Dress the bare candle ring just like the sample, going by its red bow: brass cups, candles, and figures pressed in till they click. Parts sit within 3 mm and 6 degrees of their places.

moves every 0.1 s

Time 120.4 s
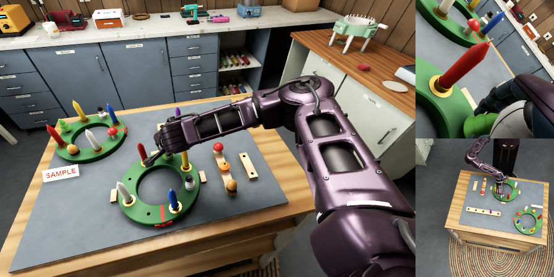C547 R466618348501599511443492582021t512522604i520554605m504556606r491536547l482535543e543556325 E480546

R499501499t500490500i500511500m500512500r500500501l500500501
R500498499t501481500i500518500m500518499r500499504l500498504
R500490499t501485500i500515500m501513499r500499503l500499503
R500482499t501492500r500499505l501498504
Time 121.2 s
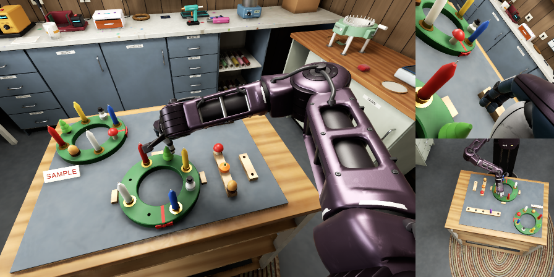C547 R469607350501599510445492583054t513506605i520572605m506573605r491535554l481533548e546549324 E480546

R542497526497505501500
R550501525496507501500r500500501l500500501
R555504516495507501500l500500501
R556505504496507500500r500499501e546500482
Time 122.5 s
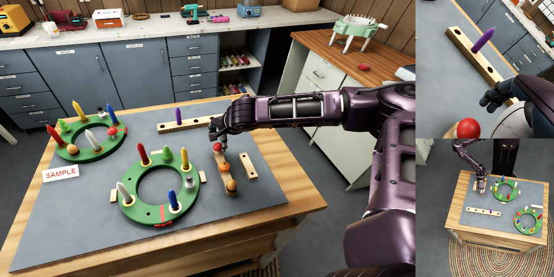C547 R506612355500600500459500591054t513506605i520572605m506573605r491534556l482532550e578551312 E480546

R499507500t500505500i500495500m500495500
R499513501
R499517501
R500515500t500505500i500497500m500497500l500500499
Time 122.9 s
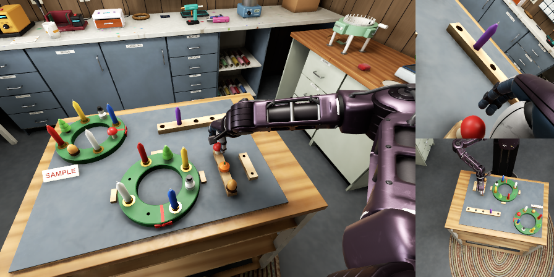C547 R506616355500600500459500591045t513510605i520568605m505568605r491534556l482532550e577553312 E480546

R500510499t500499500i500499500m500499500
Rt500506499i500496500m500496499r500500499
R499501499t500499500i500501500m500501500r500501500
Ri500501500m500501500
Rl500500501
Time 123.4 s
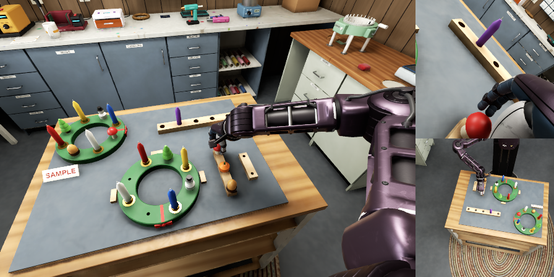C547 R506618355500600500459500591042t513512604i520567605m505567605r491534555l482532550e577554312 E480546

Rt500505500i500495500m500495500
Rt500505500i500495500m500495500
Rt500505500i500495500m500495500r500499500
Rt500504500i500495500m500495500
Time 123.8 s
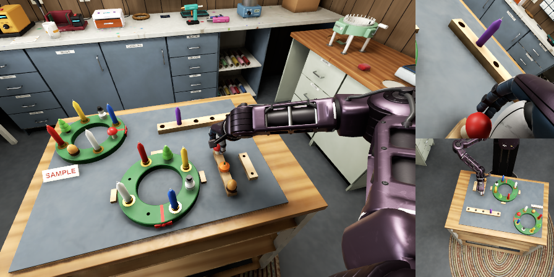C547 R506618355500600500459500591033t513516605i520562605m505562605r491534556l482532550e577554312 E480546

Rt500504500i500495500m500495500
Rt500504500i500495500m500495500
Rt500499500i500497500m499500500
Rt501509498i500496499m500496499r500500499l500500499
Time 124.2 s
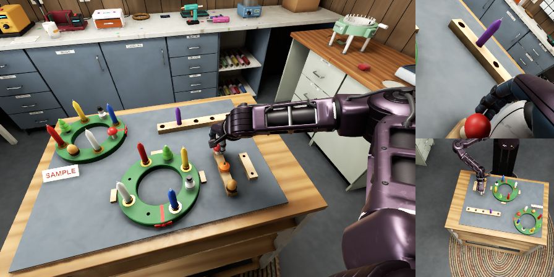C547 R506618355500600500459500591029t513517605i520558606m505559605r492533556l482532550e577554312 E480546

Rt501519495i499492498m500492497r500500498l501500498
Rt502527491i498489496m500488495r500500497
R499496499t502525492i498488497l501500498
R499487499t503525492i498487497m499487496r500500498l501500498
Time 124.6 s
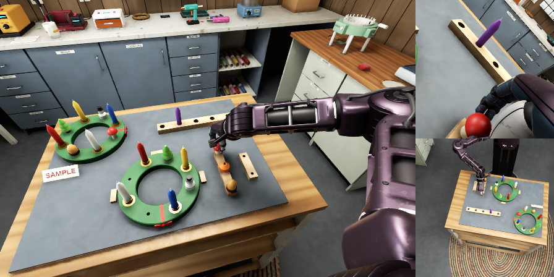C547 R506617355500600500459500591025t513520604i520558605m505558605r492533553l483532548e577554312 E480546

R499476499r500500498l501500498
R499465499i499487496r500500498l500500498
R499458499500498500500m500488495r500500498l500500498e504478495
R497455497499495500500
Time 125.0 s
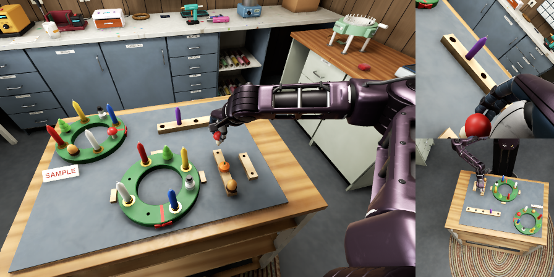C547 R506603355500600500458500591025t513520604i520557605m505558605r492533551l482533546e578548311 E480546

R491458490499491500500t502525491r500500498l500501498
R482463479500487500500
R474475471500484500500
R469486466500481500500r500501499l500501499
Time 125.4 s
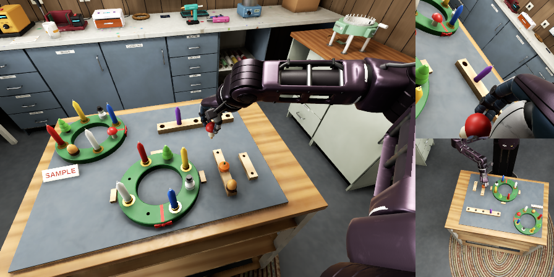C547 R499589347500600500442500581025t513520604i521557605m505558605r492533549l482533544e578542310 E480546

R467494464500481500500
R468497464500481500500e486491507
R470498466500481500500e485491507
R471498467499481500500t502525492r500501499l500501499e486491507
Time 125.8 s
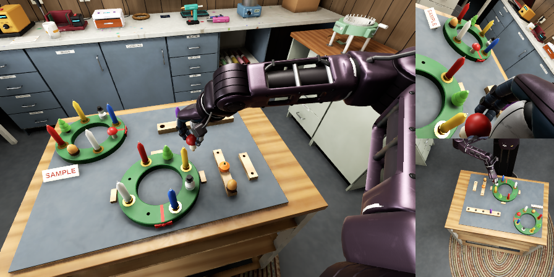C547 R487588333500600501422500563025t513520604i521557605m505558605r492534548l482534543e573539313 E480546

R471498467499481500500
R471498468500481500500
R471499467500481500500
R470498466500481500500r499501499
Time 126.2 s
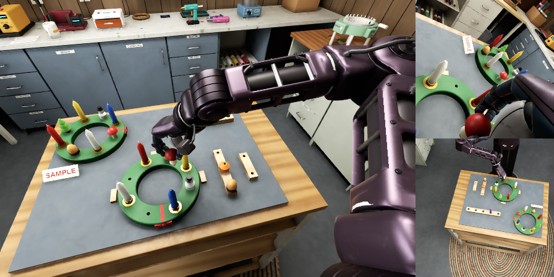C547 R475587321500600500409500541025t513520604i521557605m505558605r492535547l482535543e565537317 E480546

R469498464499481500500
R467499463500481500500e468492509
R469506465500482501500e467496508
R473517469500484501500e470504508
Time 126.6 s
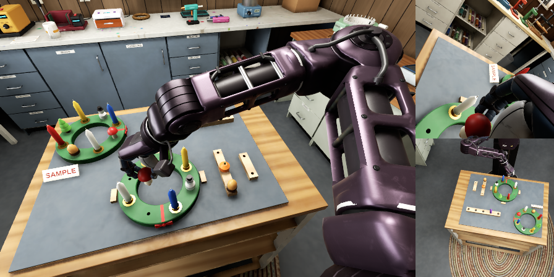C547 R463588307500600501401500516025t513520604i521557605m505558605r491536547l482535543e552535321 E480546

R481528477499487500500e476513508
R489534488499492500500e485519507
R496537495500496500500
R499538498
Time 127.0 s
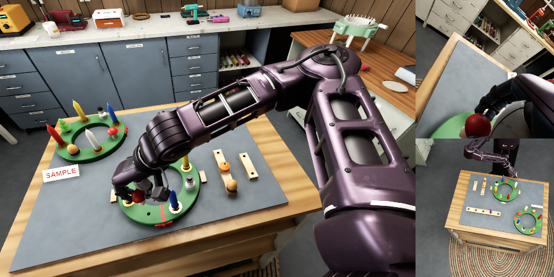C547 R459601302501600500400500506025t513520604i521557605m505558605r491536547l481535543e545542323 E480546

R500533498
R499527499
R499518499
hold
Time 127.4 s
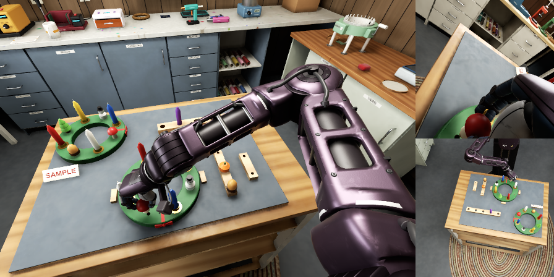C547 R459610302500600500400500506025t513520604i521557605m505558605r491536547l481535543e543550324 E480546

R500503499
hold
hold
R499504499
R500507500
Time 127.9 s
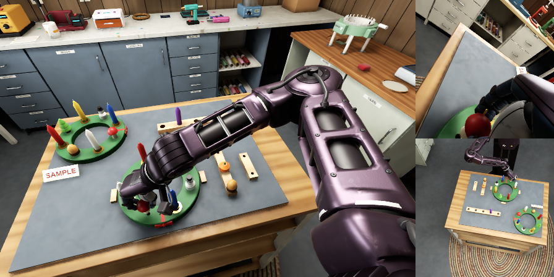C547 R459611302500600500400500506025t513520604i521557605m505558605r491536547l481535543e543551325 E480546

R500508500
R500508500
R499507499
R499506498
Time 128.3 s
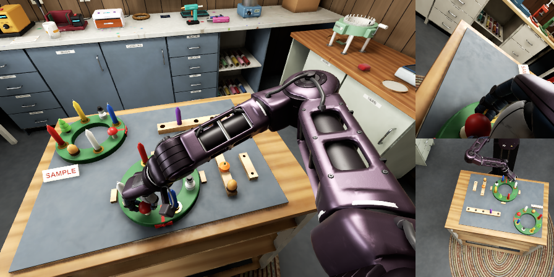C547 R460614303500600500400500506025t513520604i521557605m505558605r491536547l481535543e543553325 E480546

R499504498
hold
hold
hold
R499505499
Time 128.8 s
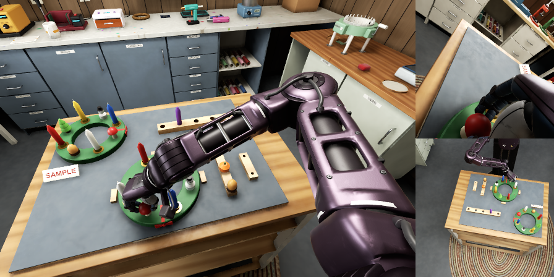C547 R460614302500600500400500506025t513520604i521557605m505558605r491536547l481535543e543554325 E480546

R499509499
R499512499
R500511499
R500509499
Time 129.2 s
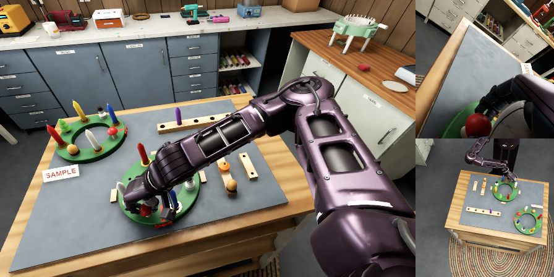C547 R459617303500600500400500506025t513520604i520557605m505558605r491536547l481535543e543556325 E480546

hold
hold
R500505499
R500502499
R500500499
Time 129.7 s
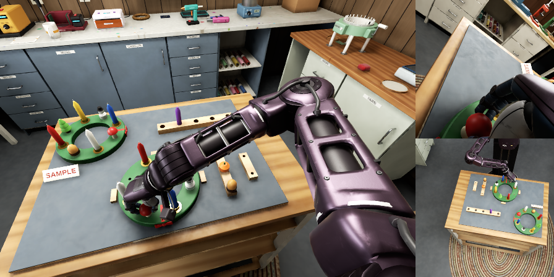C547 R459617303500600500400500506025t513520604i521557605m505558605r491536547l481535543e543556325 E480546

R500498499
hold
Ri497487496
hold
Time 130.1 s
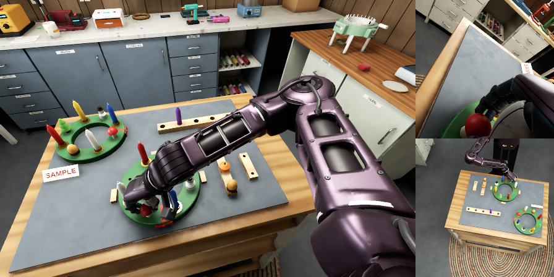C547 R460616302501600500400501506025t512520604i520557605m505558605r491536547l481535543e543556325 E480546

hold
R499501499t501513497i499493498m500494498
R499503499t501500500i501500500m500500501e500495501
Rt500498500i501502500m500502500e499496500
Rt500496500i501504500m500504500
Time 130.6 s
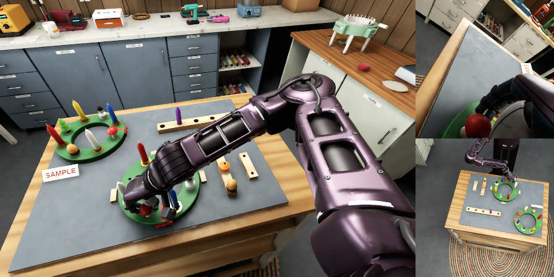C547 R459616303500600500400500506028t513518604i520559605m505559606r491536547l481535543e543555325 E480546

R499501499t500490499i500510500m500511499r500500501l500500501
R500499499t500490500i500510500m500511500r500499505l501497503
R500491499t500494500i500507500m500506500r500499504l500499503
R500481499l501498505
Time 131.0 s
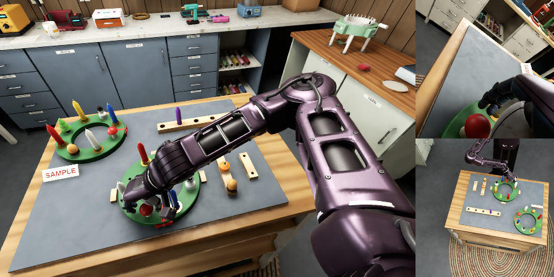C547 R460615302500600500400500506048t512509604i520569605m505570605r491535550l482533545e543554325 E480546

R499470499t500501500r501498503
R501462500l501499503
R509459503r500499503
R521462506500501500500l500500501
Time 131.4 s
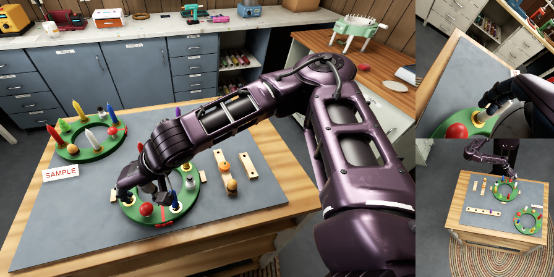C547 R461601303500600500400500506047t512509604i520569605m505569605r492533553l482532549e547544324 E480546

R536474511500502500500l500500501e545479486
R547486515500502500500r500501501e556490481
R553496518499502500500e562501476
R555499519499502500500e561506470
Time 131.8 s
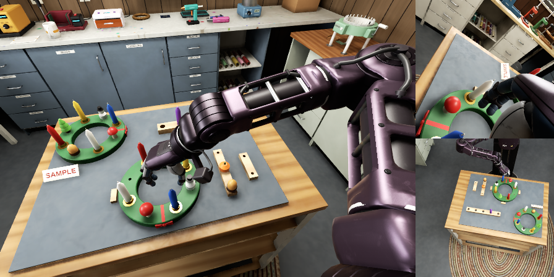C547 R478593309499600500400499509047t512510604i520569605m505569605r492534555l482532550e567540317 E480546

R555501519500502499500r500500501
R555501519500502499500
R554502518500502499500
R553505518500502499500
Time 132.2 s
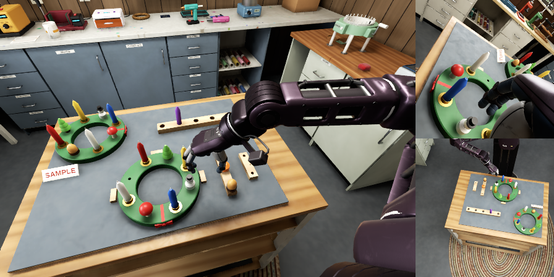C547 R500593317499600500401499512047t512510604i520569605m505569605r492534556l482532550e588545303 E480546

R544516515500502499500
R533527512
R518535507500501499500
R508537503
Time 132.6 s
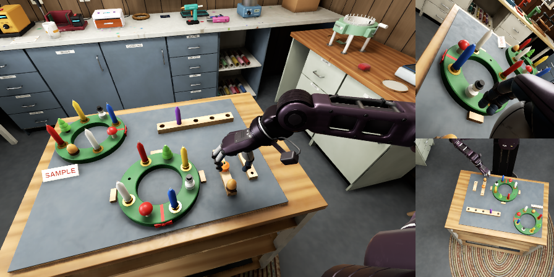C547 R514601322499600500401499514047t512510604i520569605m505569605r492534556l482532550e597551293 E480546

R501532500
R499525499
R499514500
hold
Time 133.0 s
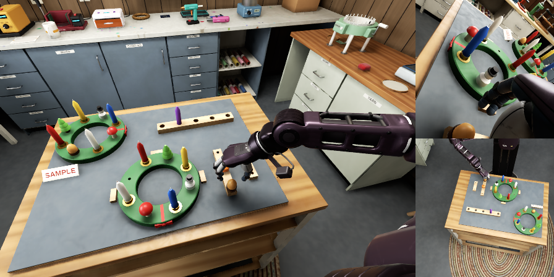C547 R514611322500600500401500514047t512510604i520569605m505569605r492534556l482532550e596554294 E480546

hold
R499501499
Re500496498
hold
hold
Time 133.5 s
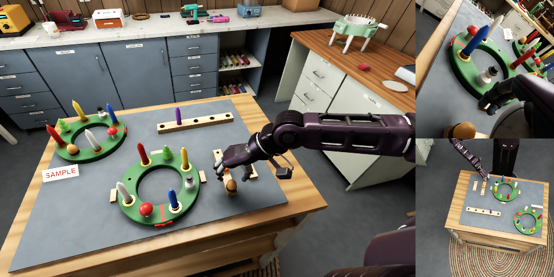C547 R514612322500600500401500514047t512510604i520569605m505569605r492534556l482532550e596553294 E480546

hold
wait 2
R498501500
hold
hold
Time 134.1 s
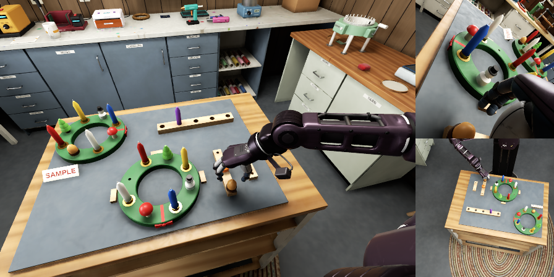C547 R514612322500600500401500514047t512510604i520569605m505569605r492534556l482532550e596553294 E480546

hold
R500505498t500505500i500495500m501495500
R501510496
R501515496t500505500i499495500m500495500
R500515498t500506500r500500499
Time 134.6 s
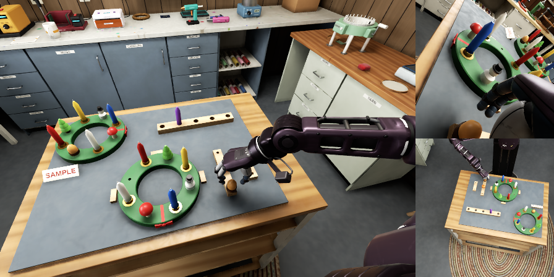C547 R515615321500600500401500514038t512514604i520564605m506565605r492534556l482532550e596554294 E480546

R499515499t500502500r500501500
R499513500t501507499i500496499m500496499r500500499
R499508499t500499500i501500500m501500500r500500501
hold
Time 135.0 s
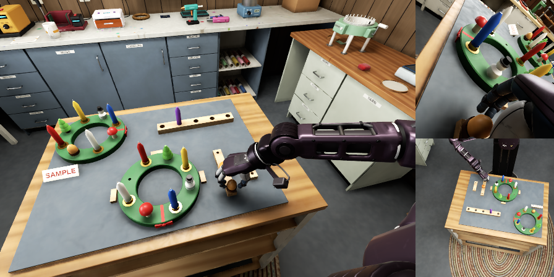C547 R515620321500600500401500514030t513519604i520562605m505562605r492534555l482532550e595555295 E480546

Ri500502501m500502501
hold
hold
R499501500t500505500i500494500m500494500
hold
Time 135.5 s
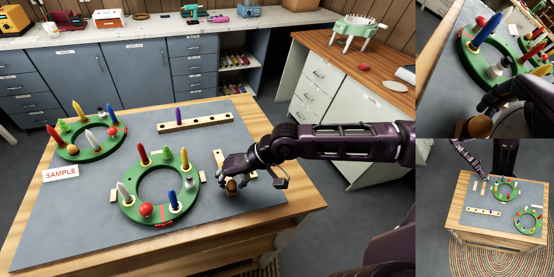C547 R515620321500600500401500514030t513518604i520561606m505561606r492534556l482532550e595555295 E480546

Ri500494499m500494499
Rt500504500i500494499m500494499
Rt500504500i500494500m500494500
Rt500501500i500496500m500500501
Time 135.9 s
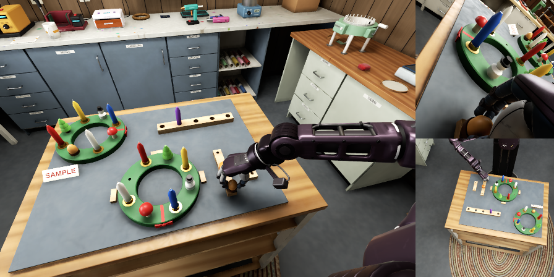C547 R515620321500600500401500514021t513521605i520554605m505556606r492534556l482532550e595555295 E480546

Rt500499500m500501500
Rt501510498i499497499m500495498r500500499
Rt502519495i499493498m499490496r500500497l500500498
Rt501516496i499495498m499492497l501500498
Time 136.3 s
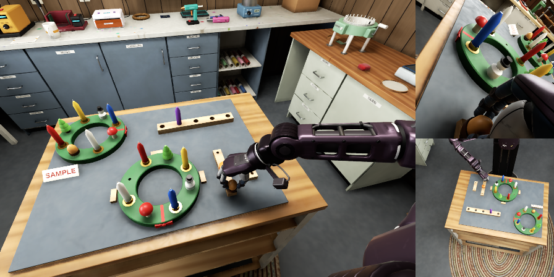C547 R515620321500600500401500514019t513523604i520554605m505555605r492534554l482532549e595555295 E480546

R499496499t501516495i499493498m500492497
R499487499t501516495m500491497r500500498l501501498
R499476500r500500498
R499466499i499492497m500491496r500500498l500500498
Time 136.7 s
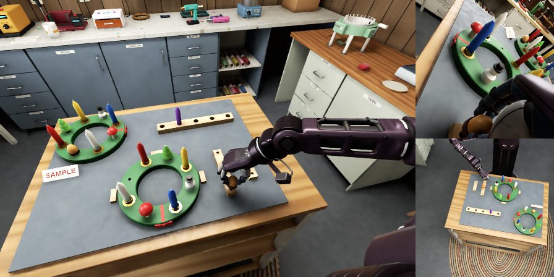C547 R515613321500600500401500514019t513523604i520554605m505556606r492534552l483533547e596554294 E480546

R497459500r500500498l500500498
R495455500t501517494m500490496r500500498
R485460501t501520493i498491497m499489496r500500498l500500498
R469471502500501500500t502523492i498490497m499488495r500500498l500501498e481480522
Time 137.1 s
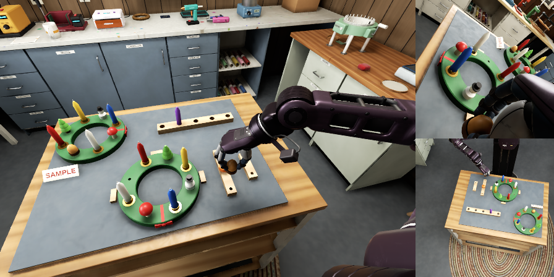C547 R511596322500600500401500514018t513523604i520553605m505555605r492534550l482533544e596551294 E480546

R454487504t501520493i498491497m499489496r500501498
R445499506500502500500t501516495i499493498m500491497
R443508505499502500500t501517494m500491496l500501499
R442511505t502520493i499491497m500489495r499501499
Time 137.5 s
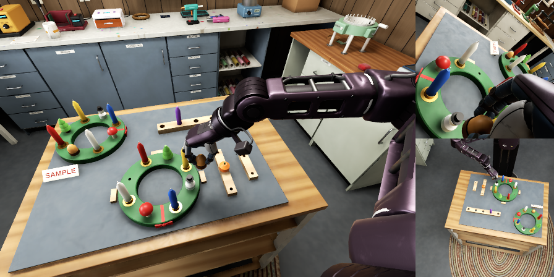C547 R491596324501600499401501516018t513523604i520553605m505555605r492534548l482534543e581544308 E480546

R442511505500502500500t502522492i498490496m500488495
R442511505t502523492i498489496
R442511505501502501500r500501499e446496522
R442511504m499488495
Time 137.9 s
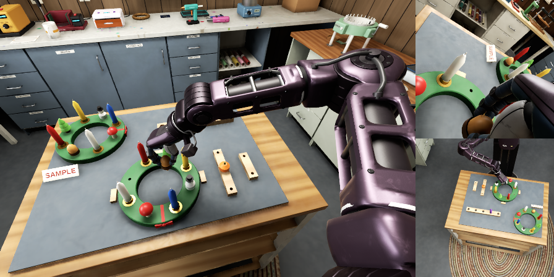C547 R468599326501600499402501518018t513523604i520553605m506555605r491535547l482535542e559542320 E480546

R443511504501502501500
R442511504
R446514505
R453520504501501501500
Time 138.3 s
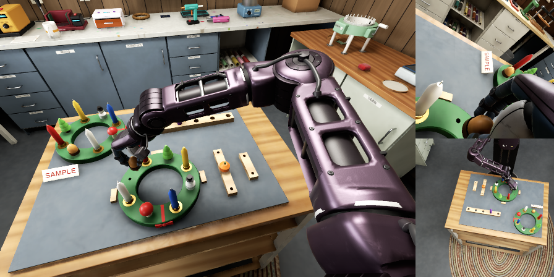C547 R447604328501600499402501520018t513523604i520553605m505555605r492536547l482535542e537545324 E480546

R467524502
R483524501e481511500
R495518500
Rt501520493i499491497m500489496
